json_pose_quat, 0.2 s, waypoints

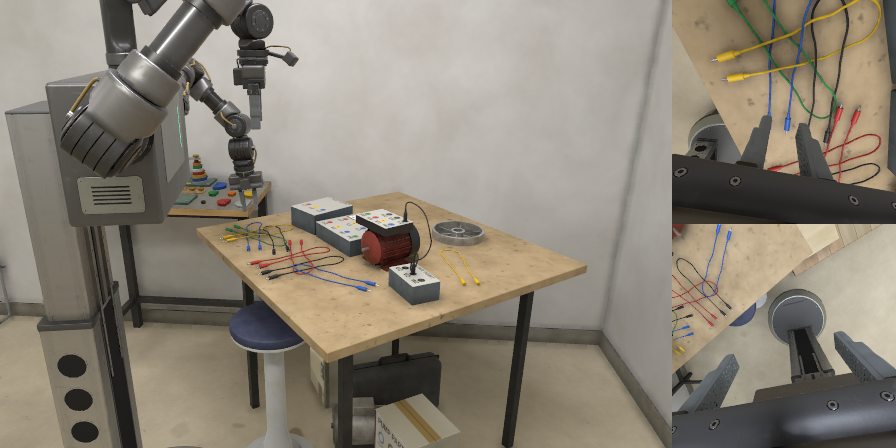R 312 55 524, 0 0 -100, 0 -100 0, 110. L 250 618 137, 9 1 -100, 99 -6 9, 29. Base. Camera 366 -1183 709, 10 94 -34, 99 -10 0
{"right": {"position": [0.312, 0.055, 0.524], "rotation": [0.000, -1.000, -0.001, -0.001], "gripper": 0.110}, "left": {"position": [0.250, 0.618, 0.137], "rotation": [0.027, 0.729, 0.683, 0.036], "gripper": 0.029}, "base": [0.000, 0.000, 0.000]}

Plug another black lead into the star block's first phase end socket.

{"left": {"position": [0.282, 0.575, 0.111], "rotation": [0.074, 0.714, 0.695, -0.032]}}
